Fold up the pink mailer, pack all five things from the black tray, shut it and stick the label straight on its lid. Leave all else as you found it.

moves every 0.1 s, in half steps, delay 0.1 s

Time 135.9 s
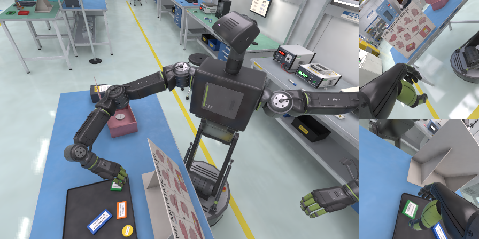C542 R442696361500600500600500499072t515504624i521590626m504590625r488591622l472592608e440630425 L640674328499600500600501503040t515481625i521426625m504425625r488425621l472423609e687594389

hold
R500498500500500500500
Rt500501500m500499500r500499500l500499500
R500512502t500504500i500499500
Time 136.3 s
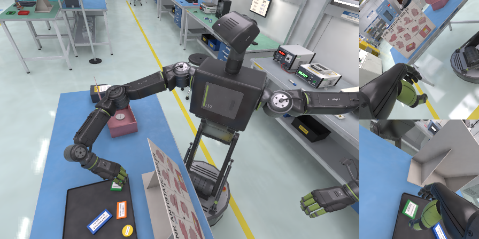C542 R442696360500600500600500500072t515504624i521590626m504590625r488591622l472592608e440630424 L640674328499600500600501503040t515481625i521426625m504425625r488425621l472423609e687594388

R500532502t500501500i500498500l500499500
R501546502m500499500
R500548500i500499500
R500542500
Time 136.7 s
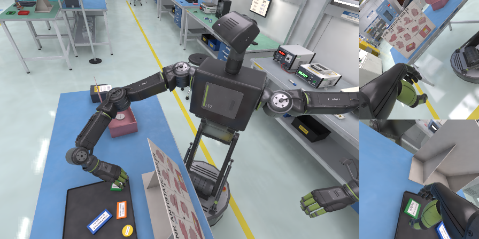C542 R442703360500600500600500500069t515505624i521589626m504589625r488590622l472591608e442635422 L640674328499600500600501503040t515481625i521426625m504425625r488425621l472423609e687594388

R500532502
R501518504
hold
R500502502
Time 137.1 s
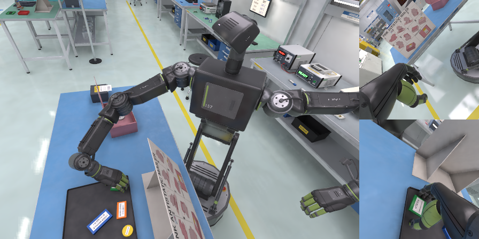C542 R442709360501600500600499500069t515505624i521588626m504588625r488590622l472591608e444637421 L640674328499600500600501503040t515481625i521426625m504425625r488425621l472423609e687594389

hold
Rt500502501m500499501l500497501
Rt500506501i500496500m500495501r500496500l500492501
Rt500506500
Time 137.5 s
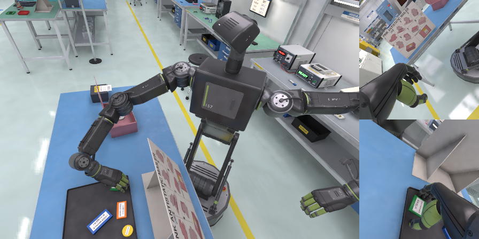C542 R442709360501600500600499500068t515505624i521588626m504588625r488590622l472589609e444637421 L640674328499600500600501503040t515481625i521426625m504425625r488425621l472423609e687594388

Rt500504500i500496500m500495500r500496500l500495500
Rt500503500i500496500m500495500r500495500l500496500
Rt500504500i500496500m500495500l500495500
Ri500495500m500495500r499495500l500495500
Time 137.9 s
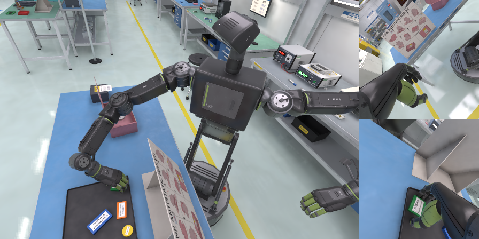C542 R442709360500600500600500500059t515509625i521583626m504583625r488584622l472581609e444637421 L640674328499600500600501503040t515481625i521426625m504425625r488425621l472423609e687594388

Ri500495500m500495500r499495500l500496500
Rt500504500i500495500m500495500r500495500l500495500
Rt500505500i500495500m500495500r500495500l500495500
R499502504500502500500i500495500m500495500r500495500l500495500
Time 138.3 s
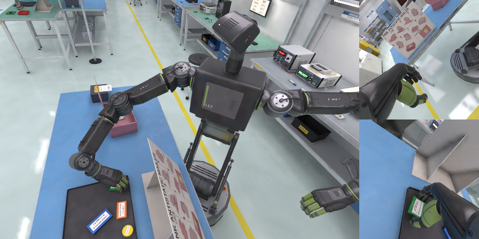C542 R442709360500600500600500500052t515510624i521577626m504579625r487578622l472575609e444637421 L640674328499600500600501503040t515481625i521426625m504425625r488425621l472423609e687594388

Rt500505500i500494500m500495500r500495500l500495500
Rt500501500m500495500r500494500l500495500
Rt500502500i500498500m500499500r500499500l500501500
Rt500510499i500496499r500498499l500502500
